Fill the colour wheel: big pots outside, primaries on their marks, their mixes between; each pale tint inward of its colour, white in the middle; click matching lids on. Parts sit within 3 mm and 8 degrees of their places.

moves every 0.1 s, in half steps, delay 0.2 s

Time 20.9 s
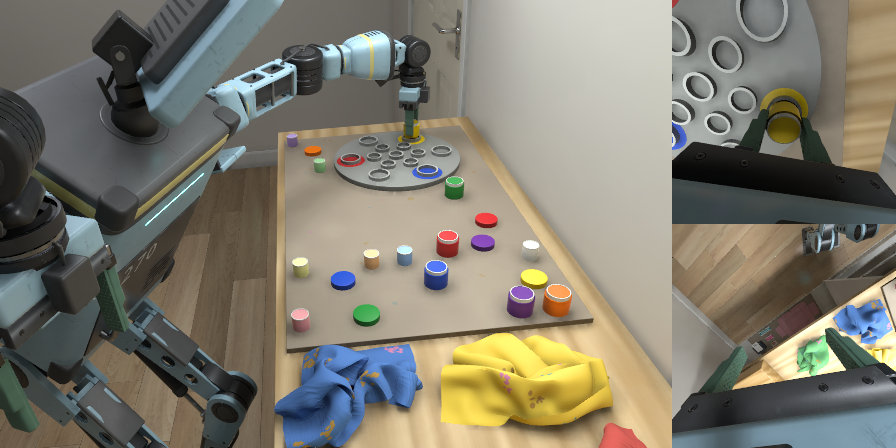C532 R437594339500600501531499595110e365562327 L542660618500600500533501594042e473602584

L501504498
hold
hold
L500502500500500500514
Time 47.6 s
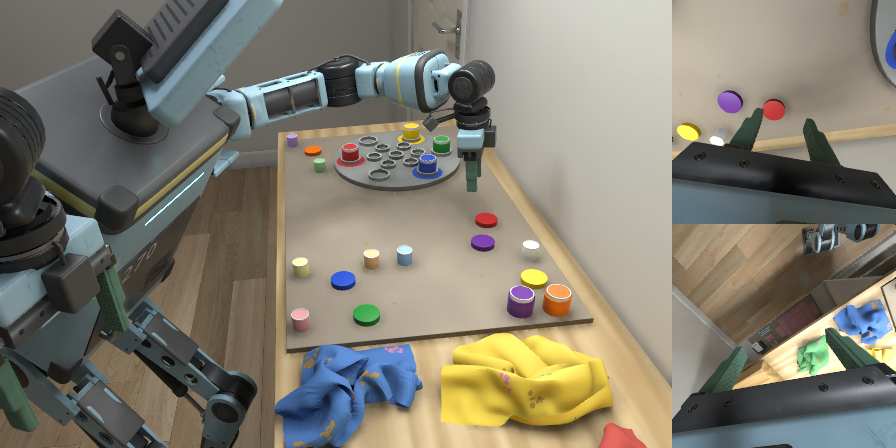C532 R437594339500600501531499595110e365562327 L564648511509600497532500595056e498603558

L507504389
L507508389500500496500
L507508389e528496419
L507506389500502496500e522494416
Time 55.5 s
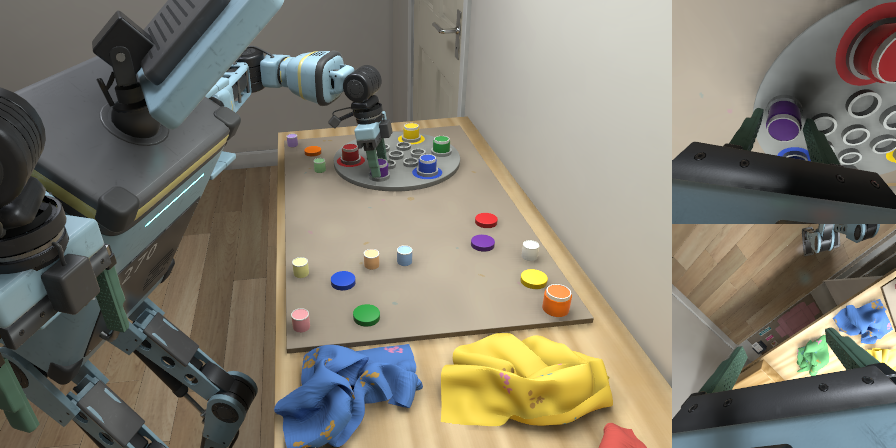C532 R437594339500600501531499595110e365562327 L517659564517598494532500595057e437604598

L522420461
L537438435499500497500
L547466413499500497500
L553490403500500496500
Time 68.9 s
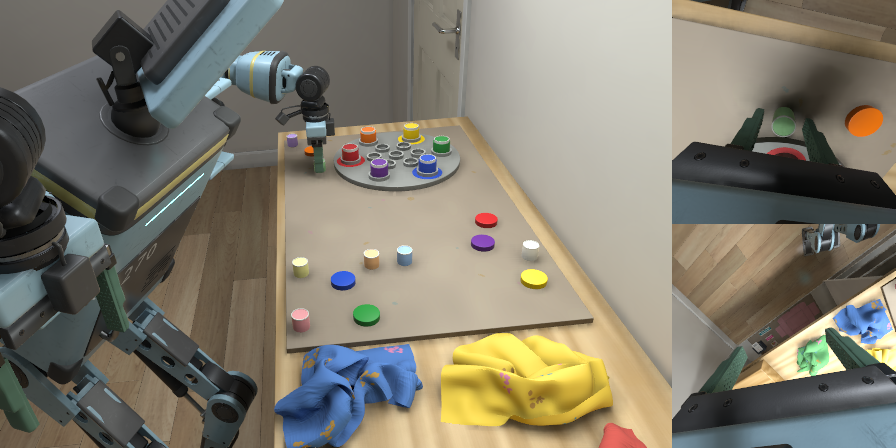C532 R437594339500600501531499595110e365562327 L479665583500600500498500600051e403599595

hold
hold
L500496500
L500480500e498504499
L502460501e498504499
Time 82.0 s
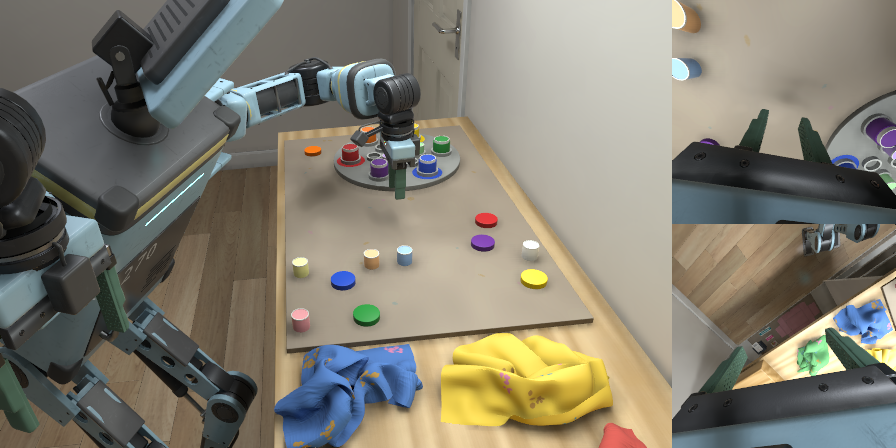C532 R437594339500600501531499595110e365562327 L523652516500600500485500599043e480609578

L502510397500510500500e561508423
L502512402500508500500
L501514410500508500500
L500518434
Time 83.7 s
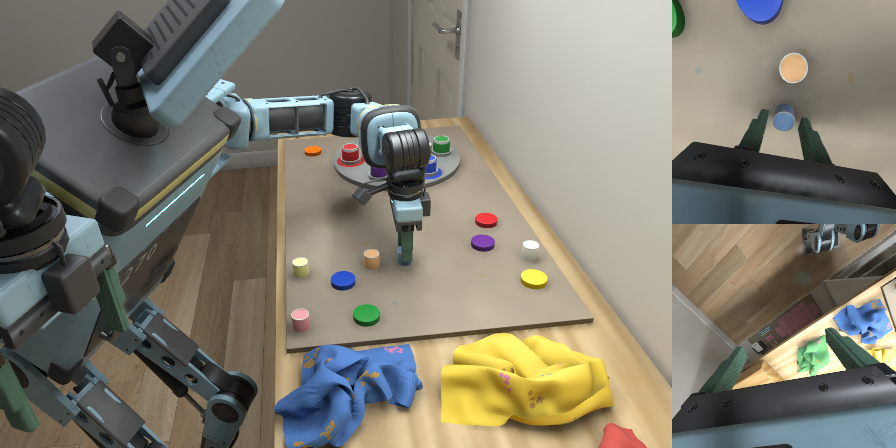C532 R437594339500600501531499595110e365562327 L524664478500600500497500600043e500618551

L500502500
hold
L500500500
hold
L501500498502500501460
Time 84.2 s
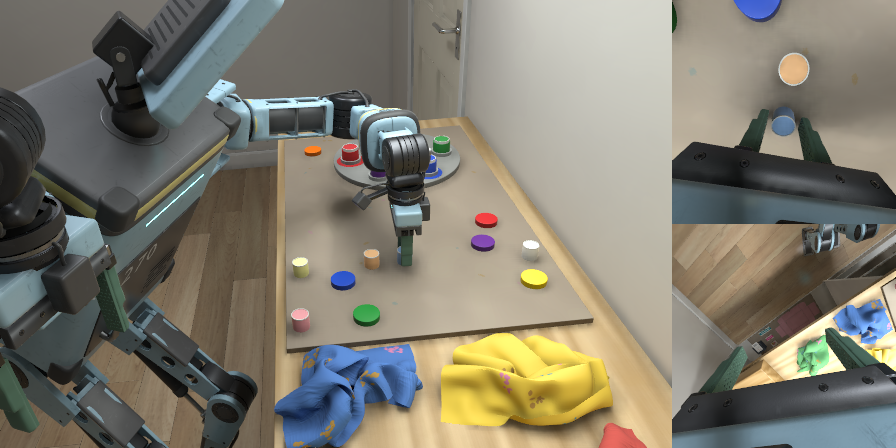C532 R437594339500600501531499595110e365562327 L524665478500600500497500600043e500619551

L500500500502500501460
L500500500500500500464
hold
L500496500
L500482504500502500500
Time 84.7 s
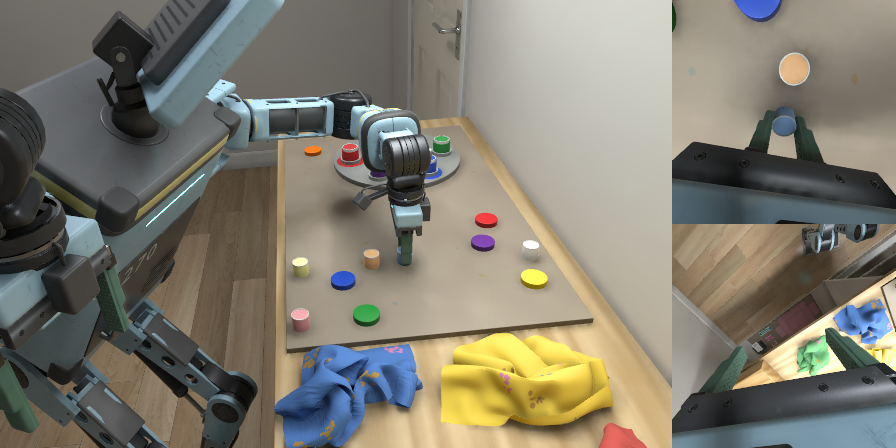C532 R437594339500600501531499595110e365562327 L524665478500600500497500600029e500619551

L503466514
L506456543500504500500
L509454575499504502500e472470555
L513462593499504502500e459472570
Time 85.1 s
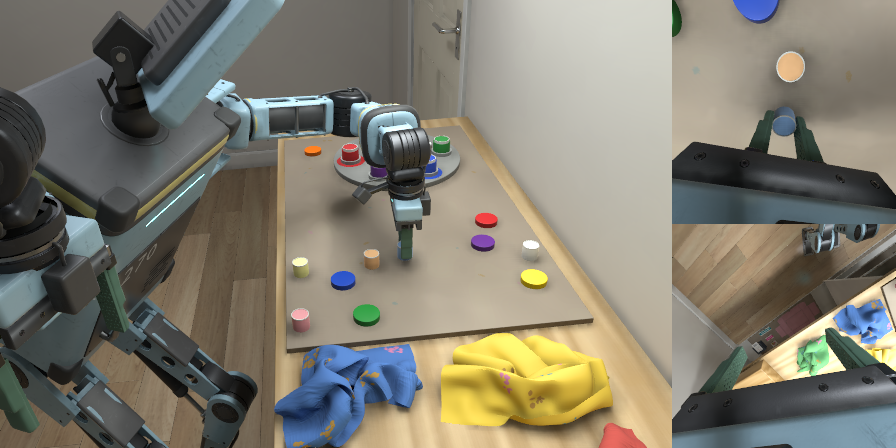C532 R437594339500600501531499595110e365562327 L524661480500600500498500600029e500617552

L513476602500506500500e453480570
L515484605e450484566
L515484605500504500500
L515486605502506501500
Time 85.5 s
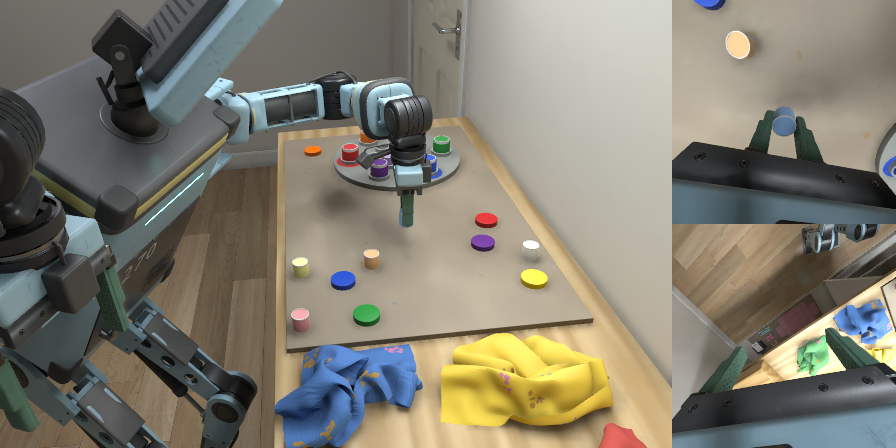C532 R437594339500600501531499595110e365562327 L527653501500600500502500600029e489611570

L514488607502506501500
L514488607500504500500
L516486605500504500500
L515486605500504500500
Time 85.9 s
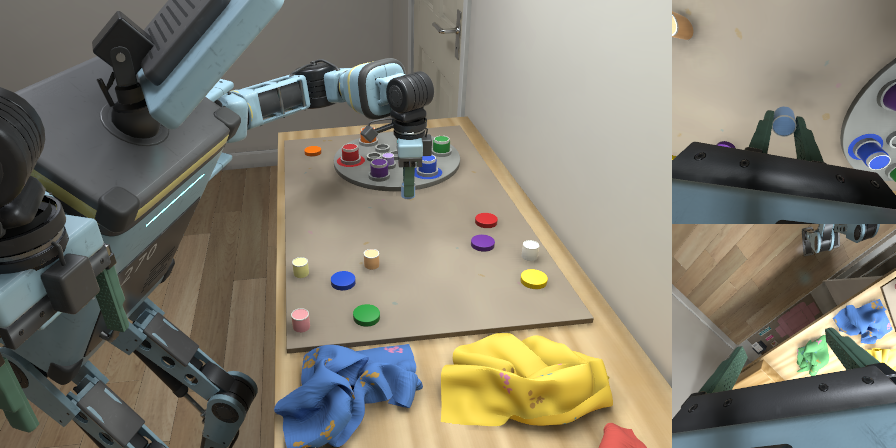C532 R437594339500600501531499595110e365562327 L530651521500600500506500600029e480609578

L515486605502506501500
L515486605
L515488605500504500500
L515490605501506498500
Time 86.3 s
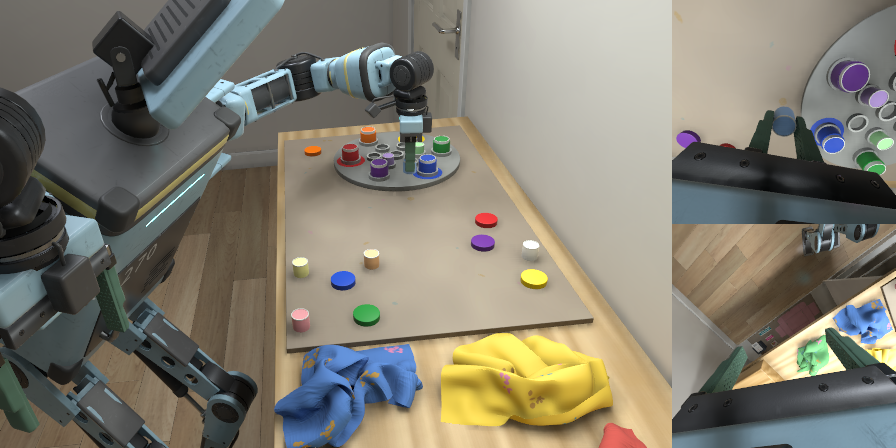C532 R437594339500600501531499595110e365562327 L533647544499600500509500600029e470607586

L515496605501506498500
L513516593502504501500
L511536580502504501500
L508544550
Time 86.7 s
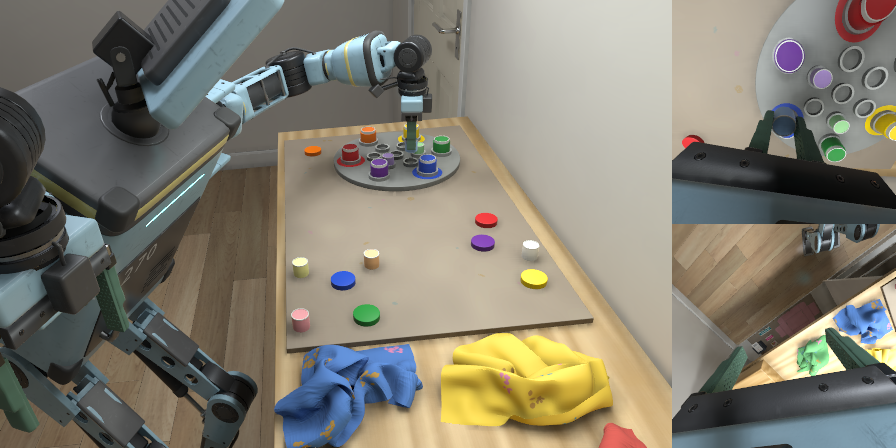C532 R437594339500600501531499595110e365562327 L536645567500600500513500599029e464606589

L502542522
L500526504
L500512500
hold
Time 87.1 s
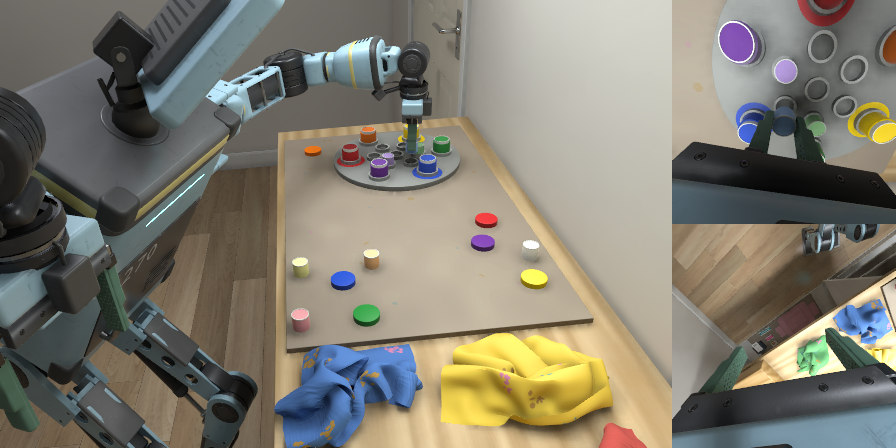C532 R437594339500600501531499595110e365562327 L538655579499600500515500599029e462606590

hold
hold
L498514499
L496526500
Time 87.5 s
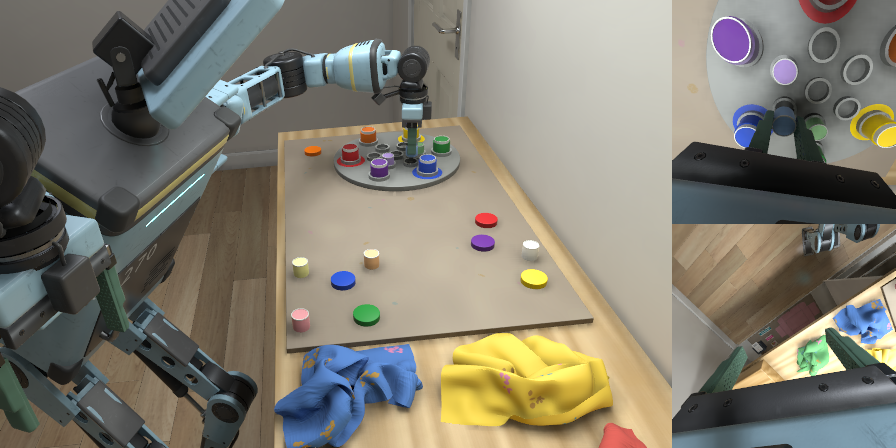C532 R437594339500600501531499595110e365562327 L538655579499600500515500599029e462606590

L497530501
L499526502
L500518500
L500508500
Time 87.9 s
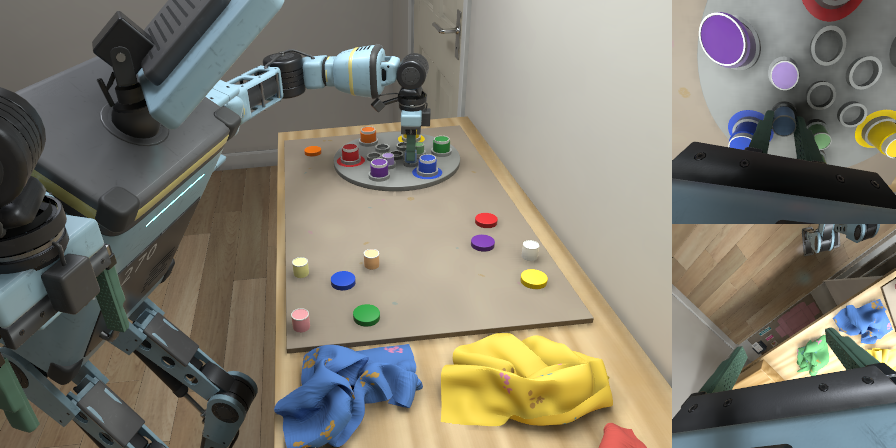C532 R437594339500600501531499595110e365562327 L537660579499600500515500599029e461607590

hold
L500506500
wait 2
L500502500500500500514
hold
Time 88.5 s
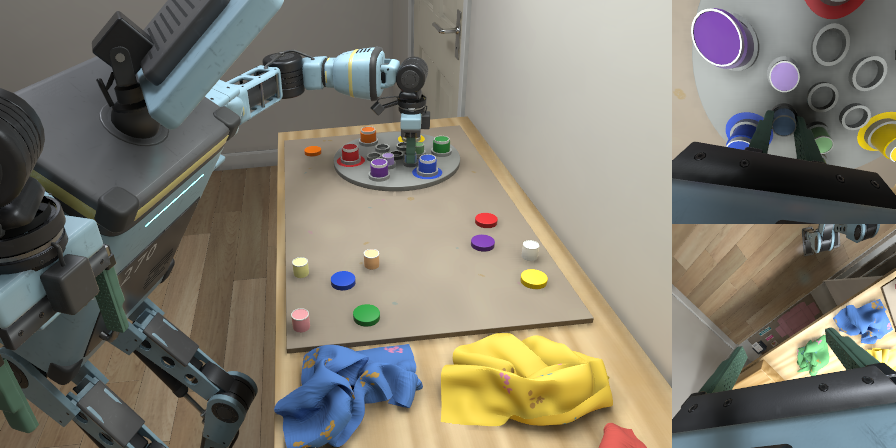C532 R437594339500600501531499595110e365562327 L537662579500600501515499599029e461607591

L500500500
L501494498
L500480496
L498464488
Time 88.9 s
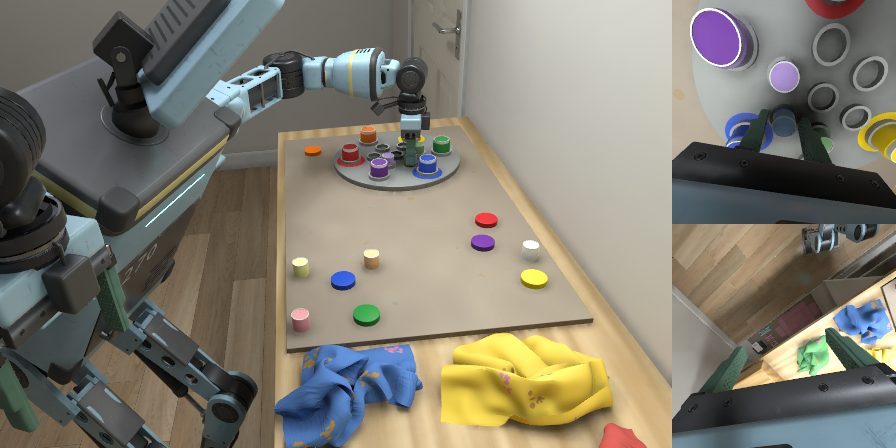C532 R437594339500600501531499595110e365562327 L537662579500600501515499599043e461607591

L489452463
L480450432
L475466411
L473488401
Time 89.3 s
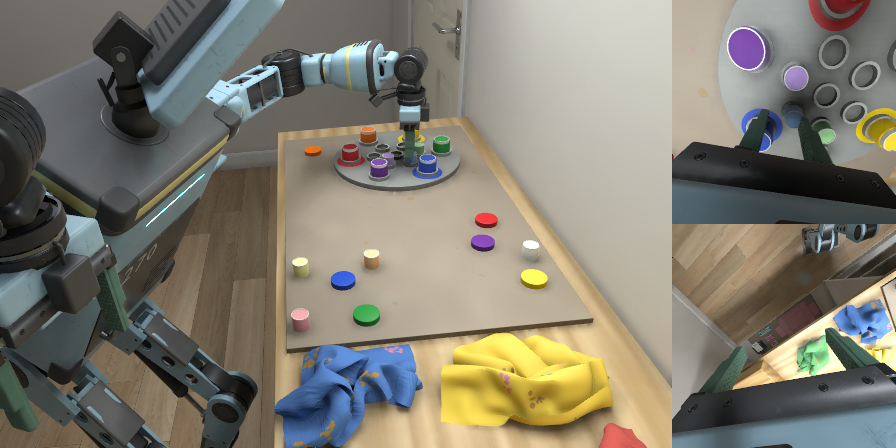C532 R437594340500600501531499595110e365562327 L535654574500600501515499599043e461606591

L470502396
L468506395497500501500e521502491
L468506395e527502487
L470504396e535506482
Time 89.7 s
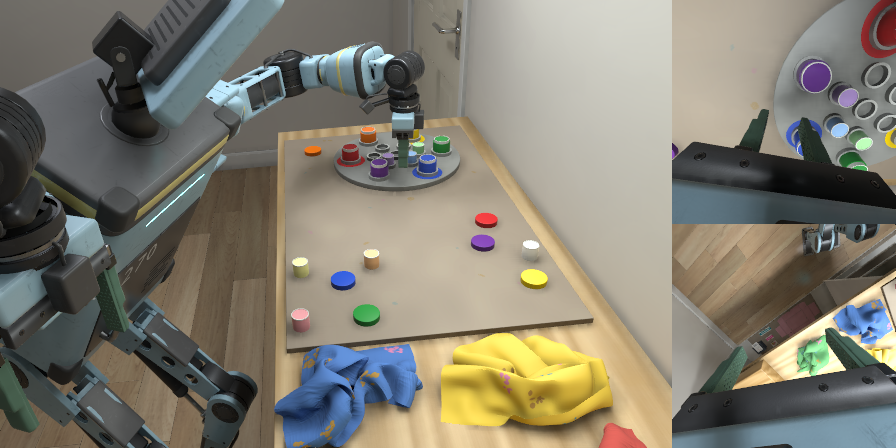C532 R437594339500600501531499595110e365562327 L528651549500600501515499599043e464606589

L470506396e542510476
L470506398e546508471
L470506398
L470504396
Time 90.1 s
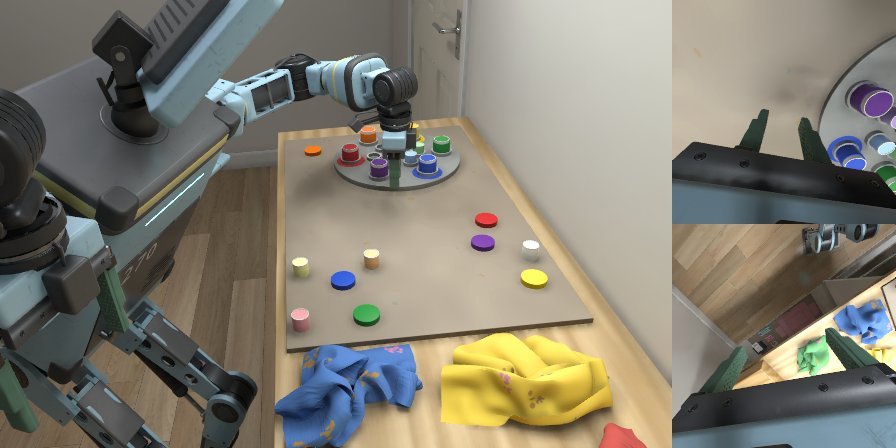C532 R437594339500600501531499595110e365562327 L522652526500600500515500599043e472608584

L470506396
L470506398
L470506398e563510434
L470506396
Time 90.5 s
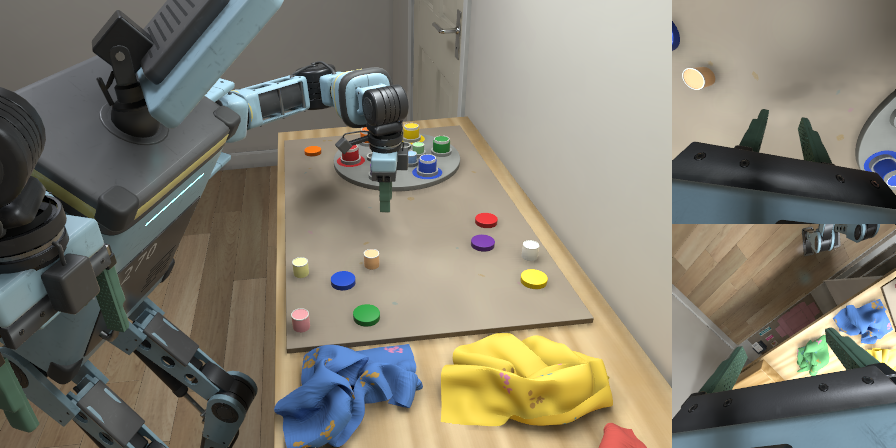C532 R437594339500600501531499595110e365562327 L516654507500600500515500599043e482610577

L471508400
L472510407
L478516431
L487518456
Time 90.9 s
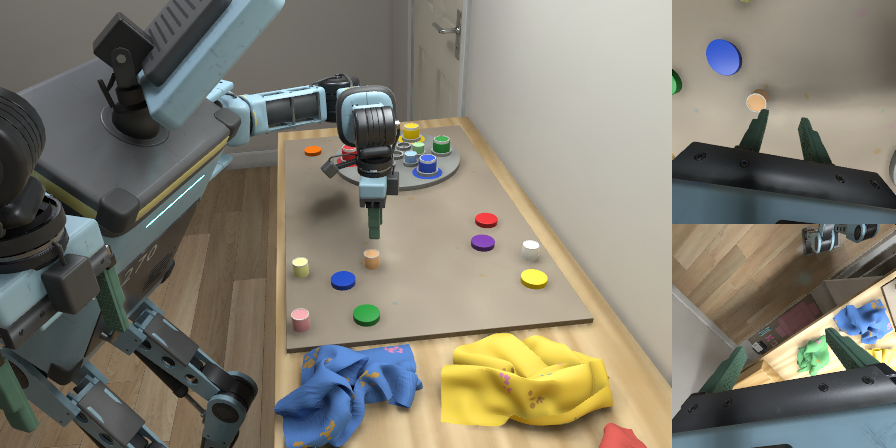C532 R437594339500600501531499595110e365562328 L509655485500600500515500599043e495613562

L494514478
L497508492
L500504500
hold
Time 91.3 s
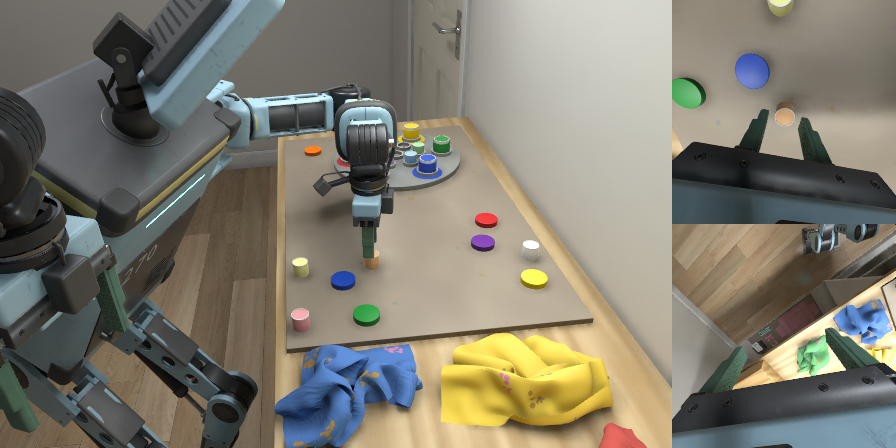C532 R437594339500600501531499595110e365562328 L507658476500600500515500599043e500616552

hold
L504512501
L506526502
L503532503502502501500
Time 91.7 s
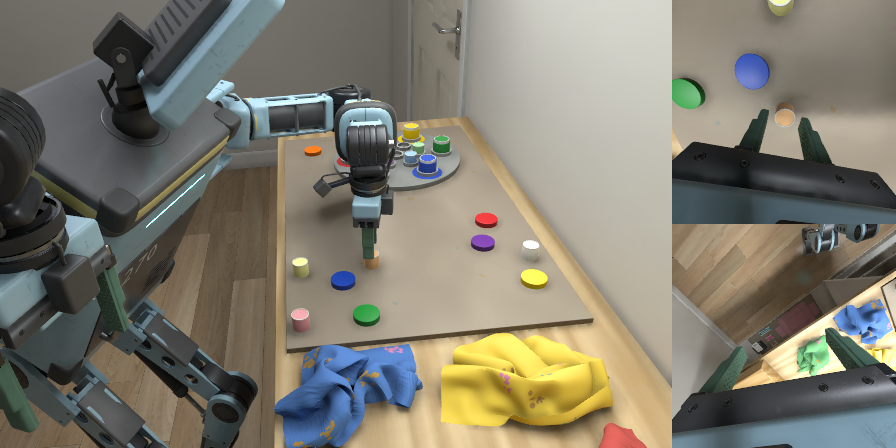C532 R437594339500600501531499595110e365562328 L507659476500600499515501599043e500616552

L501526503
L502518501
hold
L500502500
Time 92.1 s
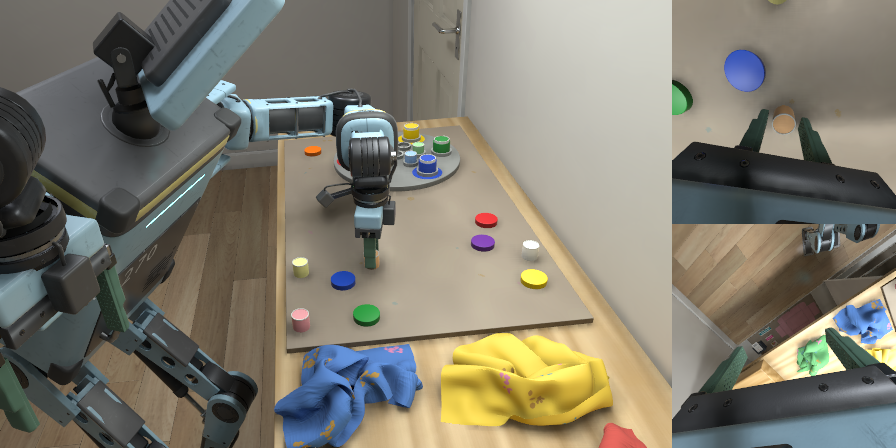C532 R437594339500600501531499595110e365562328 L507665477499600500516500599043e500619552

hold
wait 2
L500500500500500500460
L500500500500500500460
L500500500500500500462
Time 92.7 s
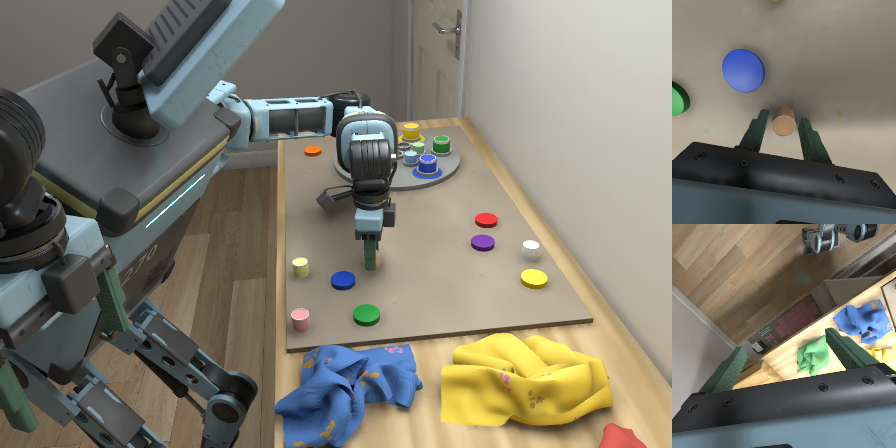C532 R437594339500600501531499595110e365562328 L508665477499600500515500599037e499619552

hold
L501490503
L501472503
L502452518e495468517
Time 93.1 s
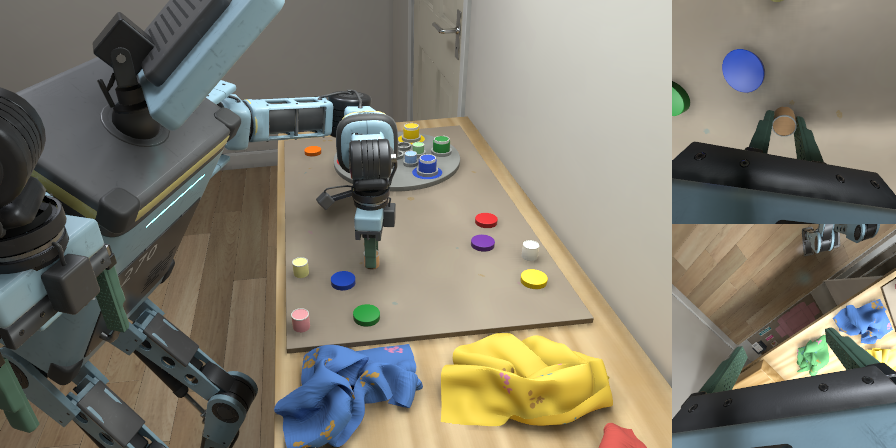C532 R437594339500600501531499595110e365562328 L507665477499600500515500599029e499619552

L503434542
L507436569
L509458592500500500500
L510480605
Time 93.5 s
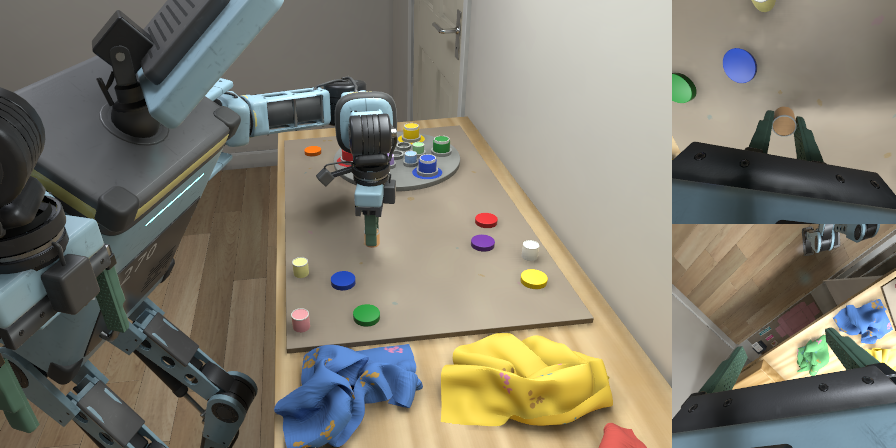C532 R437594339500600501531499595110e365562327 L508654483500600500516500599029e498614556

L510492610
L511498608500498500500
L511498608
L510498610500500500500
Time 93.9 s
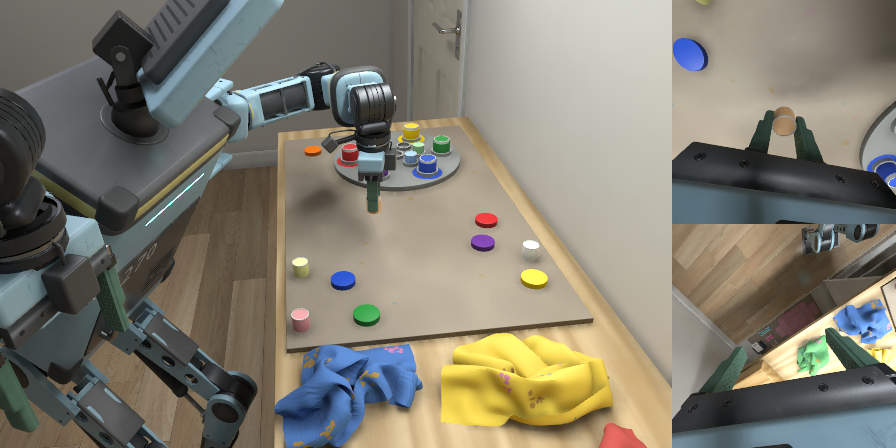C532 R437594339500600501531499595110e365562327 L511650509500600500515500599029e480609578

L510498610
L513496608
L513498608
L510498610
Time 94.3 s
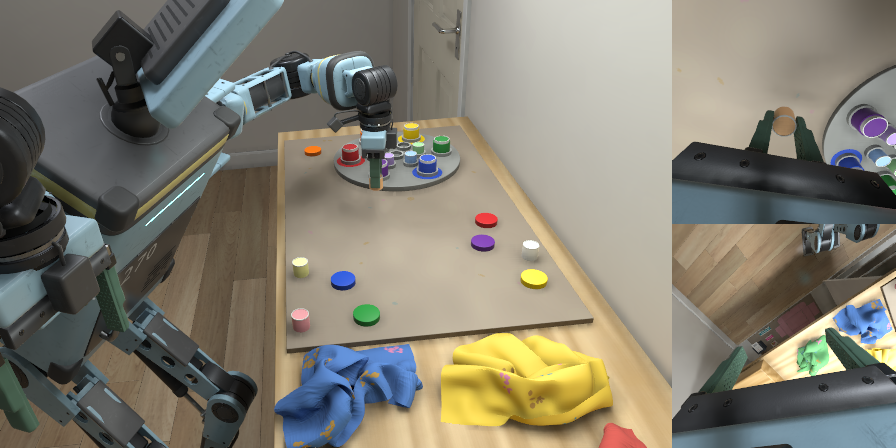C532 R437594339500600501531499595110e365562327 L513649529500600500515500599029e467607588

L510498610
L511496608
L511496608e458494514
L510498610e464498509
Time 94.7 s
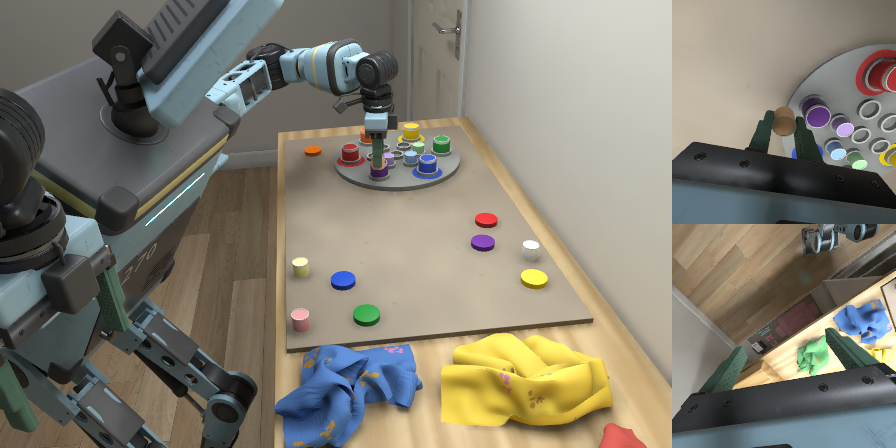C532 R437594339500600501531499595110e365562327 L515649553500600500515500599029e452602594

L512498610e469496507
L510498610501500498500e479496505
L511498608
L510508605
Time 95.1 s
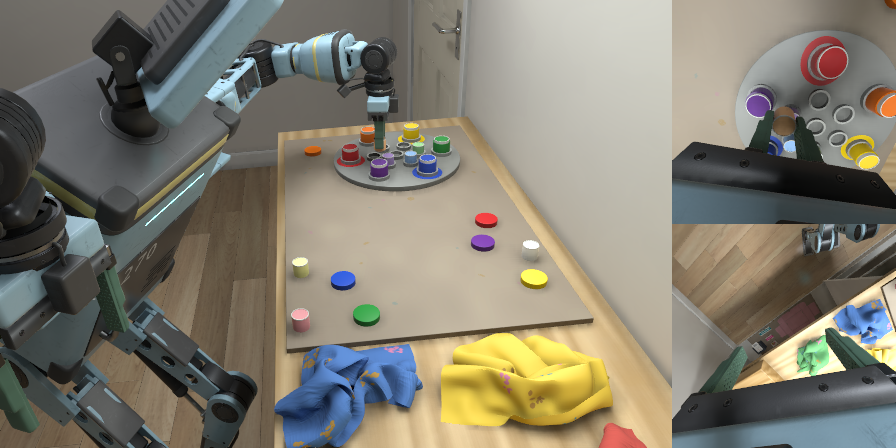C532 R437594339500600501531499595110e365562327 L518648577500600499515501599029e444601596

L510522599
L508532576
L506538543
L503534519
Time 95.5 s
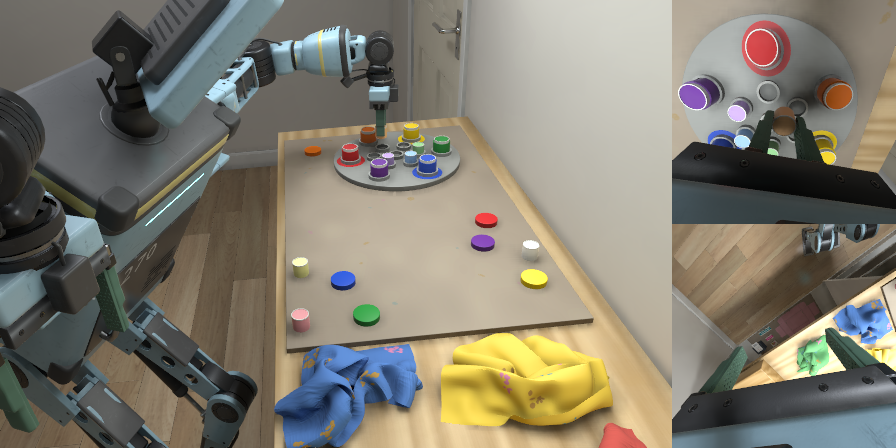C532 R437594339500600501531499595110e365562327 L520651599500600499515501599029e443601596

L500520504
L500508500
hold
hold
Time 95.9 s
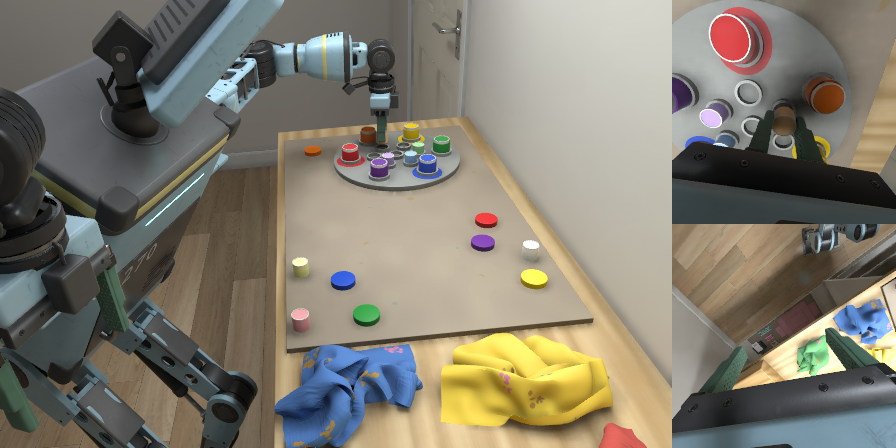C532 R437594339500600501531499595110e365562327 L521657603500600500515500599029e444601596

L501512498
L500522496
L499524497
L500520500
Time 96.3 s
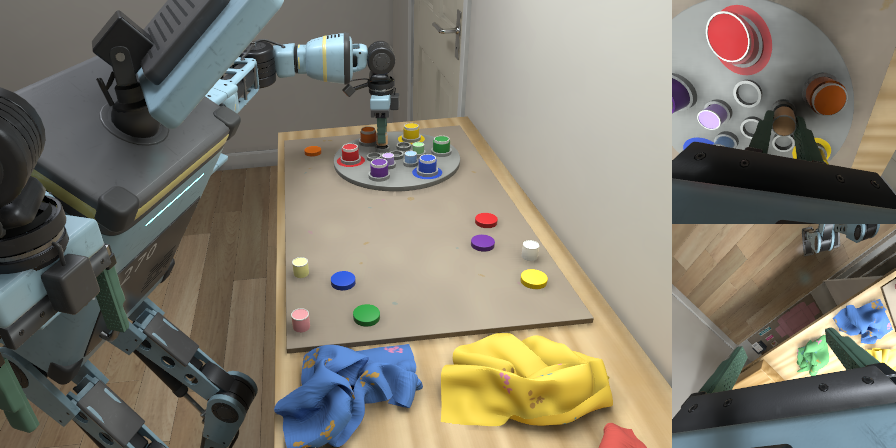C532 R437594339500600501531499595110e365562327 L521658603500600500515500599029e444601596

L500514500
L500508500
hold
hold
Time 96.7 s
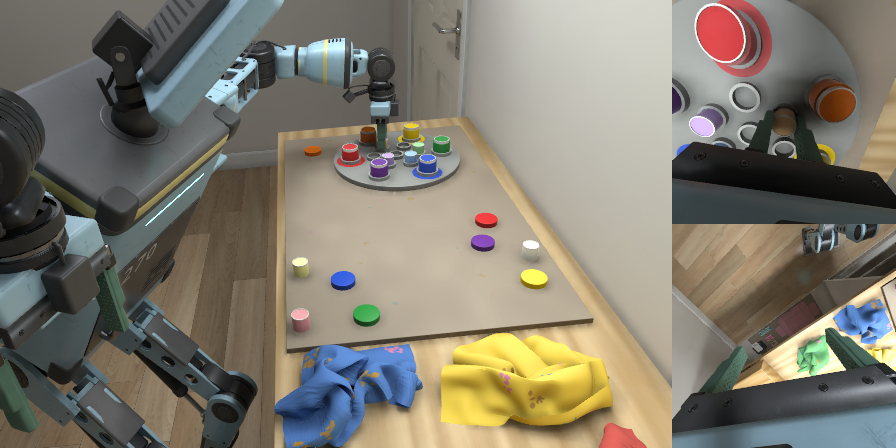C532 R437594339500600501531499595110e365562327 L521662603501600500515500599029e444601596

L500504500500500500514
L500502500
L500500500
L500494500
L499480497499498502500
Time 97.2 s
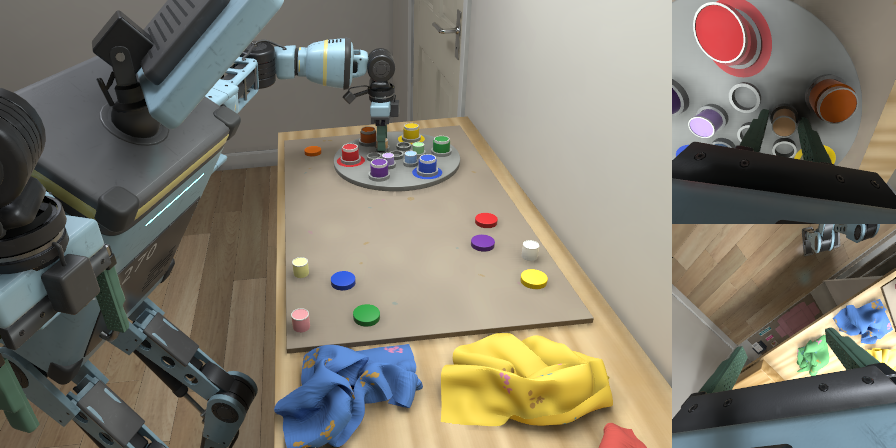C532 R437594339500600501531499595110e365562327 L521662603501600500515500599043e444601596

L498462493
L493444469499500502500
L485434445501502503500e490502503
L478450420501500503500
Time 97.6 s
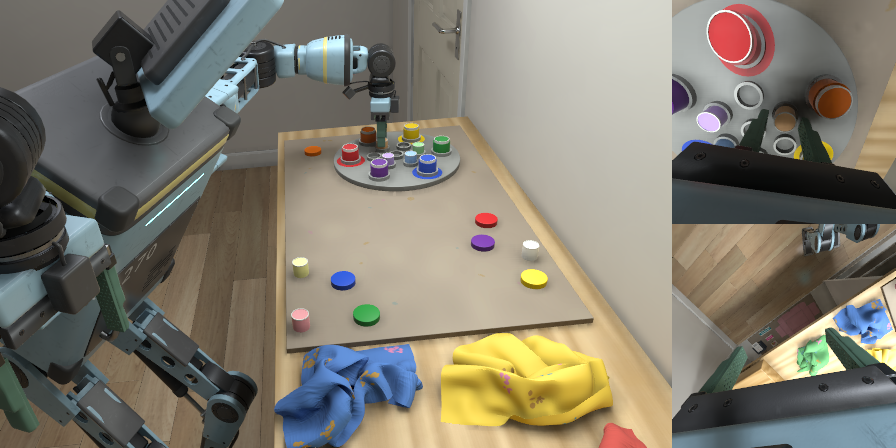C532 R437594339500600501531499595110e365562327 L521658602500600500514500599043e444601596

L474476404500500504500
L472494396
L471502394499500504500
L471504394499500504500
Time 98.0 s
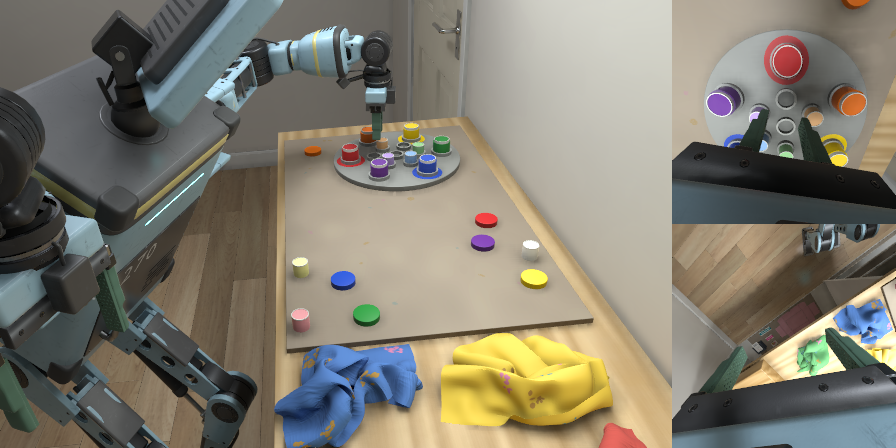C532 R437594339500600501531499595110e365562327 L516648586498600501515499599043e441600597

L471506394499500504500
L471506394499500504500
L471504394500500506500
L471504394
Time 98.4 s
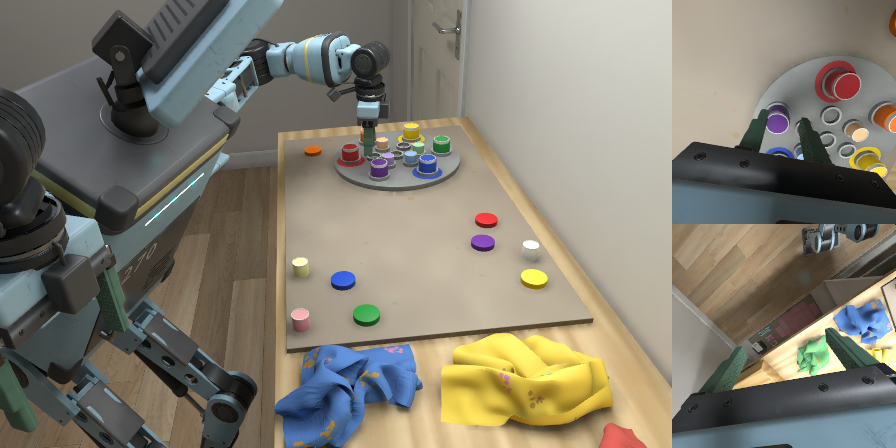C532 R437594339500600501531499595110e365562327 L509648561496600501515500599043e444600596

L471504394499500504500
L471504394499500504500
L473504395499500504500
L473504395500500504500
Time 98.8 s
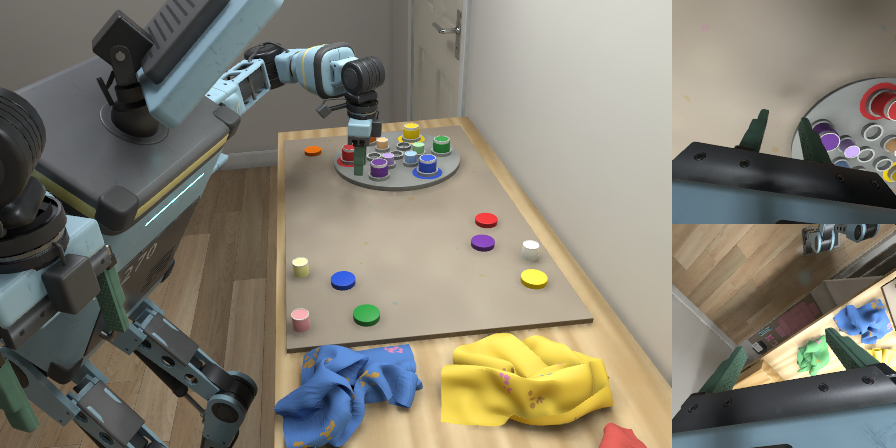C532 R437594339500600501531499595110e365562327 L503649541493600501515500599043e453602594

L470502396500500504500e584520456
L470504396e583512447
L470504396499500502500
L463506397500500504500
